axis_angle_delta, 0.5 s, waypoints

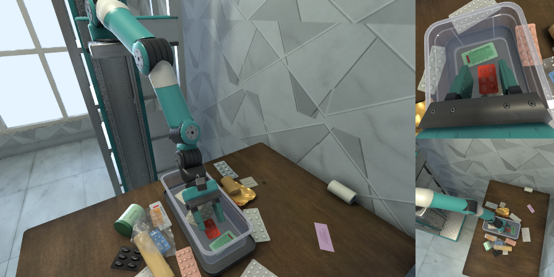R 863 -25 42, 78 -4 -62, -5 -100 0, 47. Camera 1190 -208 529, -75 41 -51, 49 87 -1

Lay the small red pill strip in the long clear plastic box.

position: -1.6 -0.1 9.0; rotation: 0.22 -0.89 0.40 0.1; gripper: 8.7
